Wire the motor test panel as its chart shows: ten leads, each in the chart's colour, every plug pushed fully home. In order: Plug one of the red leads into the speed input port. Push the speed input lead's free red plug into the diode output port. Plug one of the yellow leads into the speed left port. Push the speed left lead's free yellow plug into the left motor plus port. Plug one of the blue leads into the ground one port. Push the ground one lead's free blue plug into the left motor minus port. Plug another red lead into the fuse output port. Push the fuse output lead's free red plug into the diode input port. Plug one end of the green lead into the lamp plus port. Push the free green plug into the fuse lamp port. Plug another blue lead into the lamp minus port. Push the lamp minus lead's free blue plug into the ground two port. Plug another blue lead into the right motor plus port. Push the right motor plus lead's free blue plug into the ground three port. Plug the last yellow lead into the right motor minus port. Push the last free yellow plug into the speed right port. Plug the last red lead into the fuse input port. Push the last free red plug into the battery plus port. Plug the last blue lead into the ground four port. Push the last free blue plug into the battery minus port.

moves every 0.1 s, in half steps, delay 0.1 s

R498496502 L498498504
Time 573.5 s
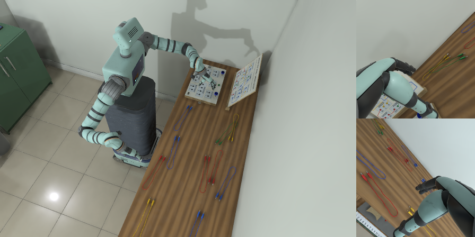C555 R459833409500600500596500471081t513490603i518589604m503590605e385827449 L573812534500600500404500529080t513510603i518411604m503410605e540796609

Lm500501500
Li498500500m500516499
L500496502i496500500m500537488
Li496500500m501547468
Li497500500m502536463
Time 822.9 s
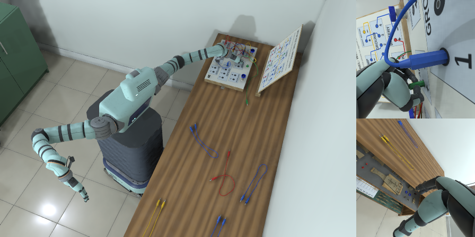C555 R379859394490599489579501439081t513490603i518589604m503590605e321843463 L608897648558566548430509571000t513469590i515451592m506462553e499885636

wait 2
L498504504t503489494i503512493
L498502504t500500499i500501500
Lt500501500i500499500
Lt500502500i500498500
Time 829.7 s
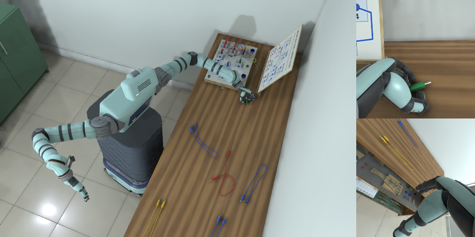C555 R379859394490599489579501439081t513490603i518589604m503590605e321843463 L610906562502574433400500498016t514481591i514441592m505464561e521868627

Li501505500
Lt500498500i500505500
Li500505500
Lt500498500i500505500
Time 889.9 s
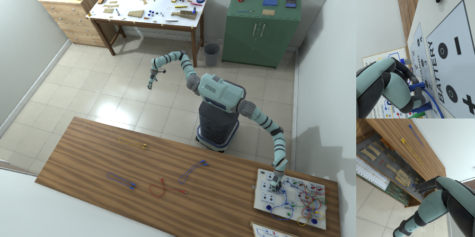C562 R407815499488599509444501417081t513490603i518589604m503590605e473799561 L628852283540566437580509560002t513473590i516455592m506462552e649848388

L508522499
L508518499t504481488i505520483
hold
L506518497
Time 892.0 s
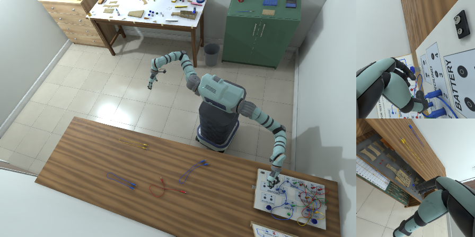C562 R408815499488599509444501417081t513490603i518589604m503590605e473799561 L620842290537567435583509556014t513480590i514442591m506464559e653844390

L411446559504548501500e513464492
L408456558504554501500e508466487
L404464556504556499500e501470478
L404470552502556498500
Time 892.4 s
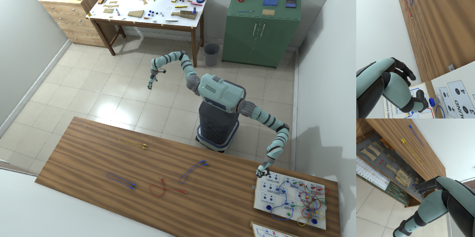C562 R407815499488599509444501417081t513490603i518589604m503590605e473799561 L600830303514567427597507524014t514479591i514442591m506463562e656836388

L405478550502556498500
L403484548502556498500
L405492544502556500500m500500501
L406496542502556500500
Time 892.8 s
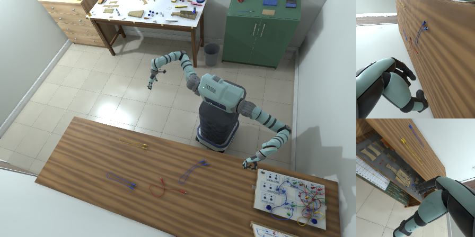C562 R407815499488599509444501417081t513490603i518589604m503590605e473799561 L577826314485569429598504483014t514479591i514442591m506463562e654830381

L408502540502556498500e463484445
L408508538502556498500
L408514536500556498500
L411518535500556498500
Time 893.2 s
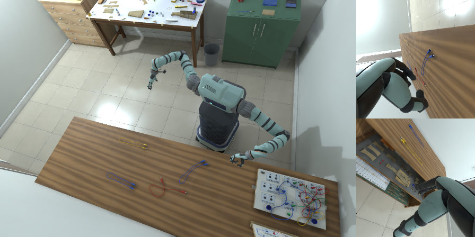C562 R407815499488599509444501417081t513490603i518589604m503590605e473799561 L555827323459570442583502445014t514479591i514442591m506463563e646826369

L415526533500556500500
L415534529500556500500
L418544525500556500500
L422556524498554500500
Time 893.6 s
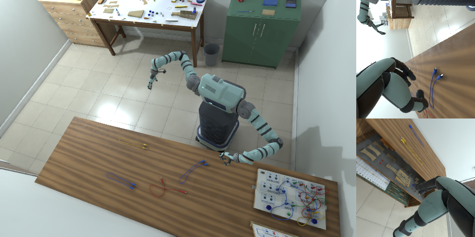C562 R407815499488599509444501417081t513490603i518589604m503590605e473799561 L535833330440571463553501415014t514479591i514442591m506463563e631828357

L437564518498548498500
L454564512500538498500
L473552506500520500500
L488536502498506500500
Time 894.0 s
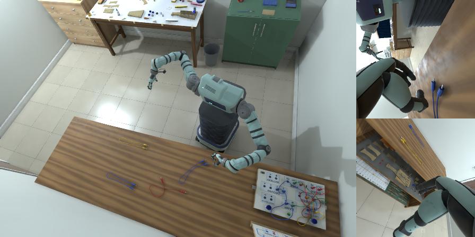C562 R407815499488599509444501417081t513490603i518589604m503590605e473799561 L520848335432572487519500402014t514479591i514442591m506463563e613836350

L498518502
hold
hold
hold
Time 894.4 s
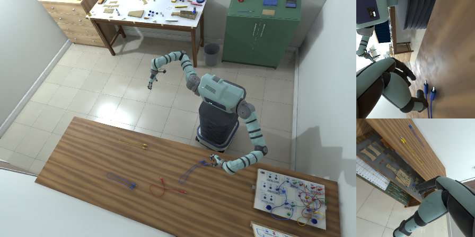C562 R407815499488599509444501417081t513490603i518589604m503590605e473799561 L519853335432572489516500401014t514479591i514442591m506463563e610839351

hold
hold
L504496501
hold
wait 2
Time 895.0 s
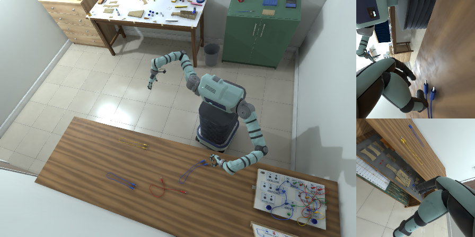C562 R407815499488599509444501417081t513490603i518589604m503590605e473799561 L519853335432572488516500401014t514479591i514442591m506463563e611839351

L487520492500514500500
L474540486500526500500
L475536491500518500500
L482522498500506500500
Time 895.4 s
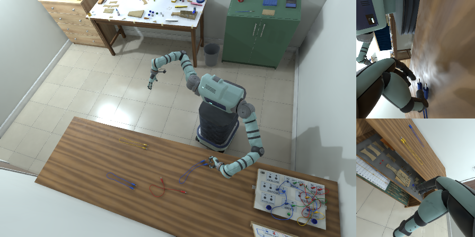C562 R407815499488599509444501417081t513490603i518589604m503590605e473799561 L515859333431572497505500400014t514479591i514442591m506463563e604840349

L482510502
L474500501
L468496500
L470500500
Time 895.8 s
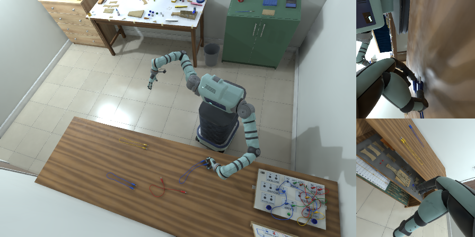C562 R407815499488599509444501417081t513490603i518589604m503590605e473799561 L509861333431572498503500400014t514479591i514442591m506463563e598842349

L486504500
L502508502
Li500501500
hold
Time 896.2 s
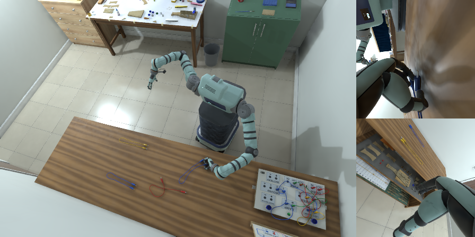C562 R407815499488599509444501417081t513490603i518589604m503590605e473799561 L506863333431572498503500400014t513479591i514442591m506463563e595842349

hold
Lt501499500
Lt501497500i500503500
Lt501495500i500505500
hold
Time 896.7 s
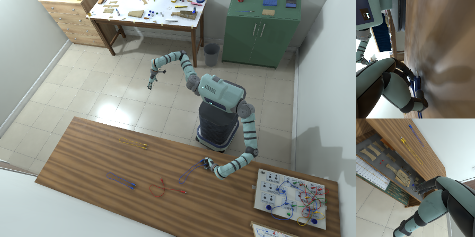C562 R407815499488599509444501417081t513490603i518589604m503590605e473799561 L507863333431572498503500400013t513479590i514443591m506463563e595842349

Li501505500
Lt501498500i501505500
Lt501498500i501505500
Lt500498500i500505500
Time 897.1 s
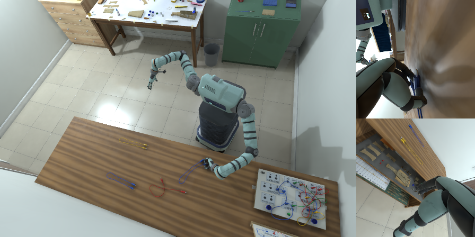C562 R407815499488599509444501417081t513490603i518589604m503590605e473799561 L507863333431572498503500400006t514475591i515448592m506463563e595842349

Lt500497500i500505500
Lt500501500i500501500
Lt501493496i501508495m500500498
Lt502484490i503515489m500500497
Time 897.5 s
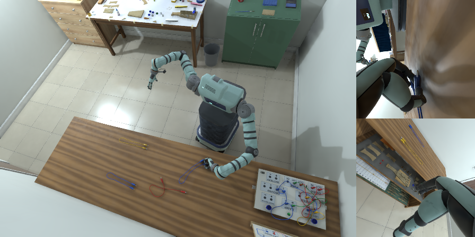C562 R407815499488599509444501417081t513490603i518589604m503590605e473799561 L507863333431572498503500400003t514474591i515451592m506463563e595842349

Lt503479486i504519485
Li504518487m500500497
Lt504478486i504520486
Lt504478486m500500497
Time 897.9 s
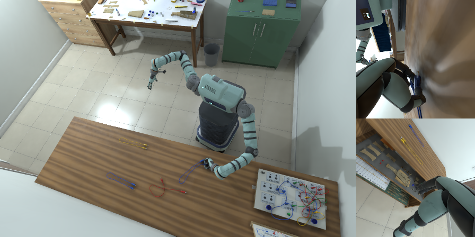C562 R407815499488599509444501417081t513490603i518589604m503590605e473799561 L506863333431572498504500400002t514473590i516452591m506463559e595842349

L502500500
hold
L502498500t504478485m500500498
L504482499
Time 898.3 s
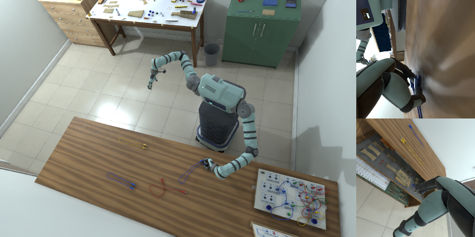C562 R407815499488599509444501417081t513490603i518589604m503590605e473799561 L507863333431572498503500400002t514472591i516453591m506463557e595842349

L506462497500498502500
L519446494500486502500t504481487i504517488m500500498
L530438490500474500500t503485490i503513491m500500498
L536446489500464500500t502488493i502511494m500500498
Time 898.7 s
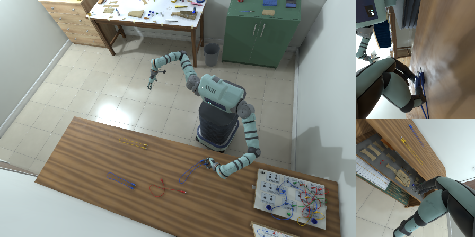C562 R407815499489599509444501417081t513490603i518589604m503590605e473799561 L509854331431572492511500401002t515473591i515453592m506463554e598840348

L538458487500456500500i502510494m500499498
L538468485500452500500t501489494i502509495
L539474483500452502500t501489494
L541478483502454502500
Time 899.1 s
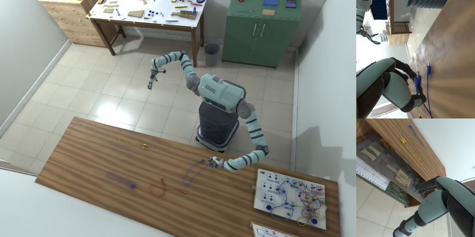C562 R407815499488599509444501417081t513490603i518589604m503590605e473799561 L518846327438572469544499410002t515472590i517453592m506462552e612836350

L541482483502454500500i500510494
L541484483500454500500t502488494i500511493e548490520
L541486483500454502500t503486493i501513492m500500501
L539490483500454502500t503484491i501515490
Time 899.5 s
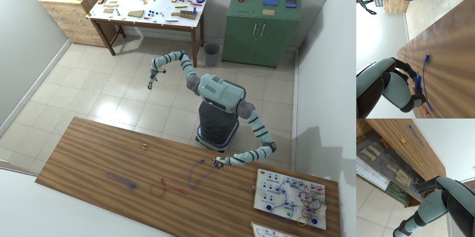C562 R407815499488599509444501417081t513490603i518589604m503590605e473799561 L527842323453572449573500432002t514472590i518453592m506462552e624833354

L537494483500456500500t503486493i501513492
L530496488500464500500i502512492
L521496493498476500500t502488494i502510494m500500499
L511496495498488500500t501489494
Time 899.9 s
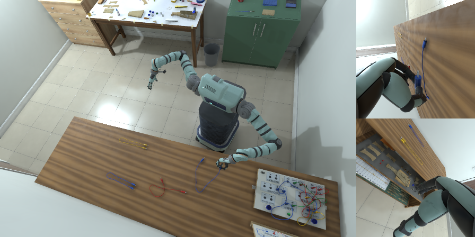C562 R407815499488599509444501417081t513490603i518589604m503590605e473799561 L535842319470572437590501457002t515472591i516453592m506462553e633829358

hold
hold
Lt502489494m500500501
hold
